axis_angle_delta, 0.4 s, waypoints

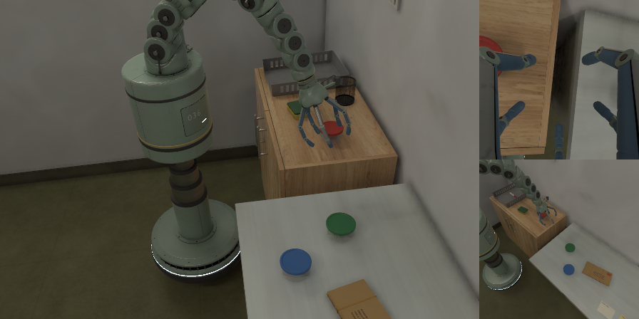R 575 189 921, 36 12 -93, 1 -99 -13, 115, tips 0 -64 191, 61 -20 192, 38 52 191, -38 52 191, -61 -20 192. Camera 1186 -893 1797, -55 57 -62, 76 64 -8

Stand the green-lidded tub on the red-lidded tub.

position: 8.6 -11.7 -1.8; rotation: -0.02 -0.08 -1.00 26.7; gripper: 11.6; thumb: 0.0 0.0 0.0; index: 0.0 0.0 0.0; middle: 0.0 0.0 0.0; ring: 0.0 0.0 0.0; little: 0.0 0.0 0.0
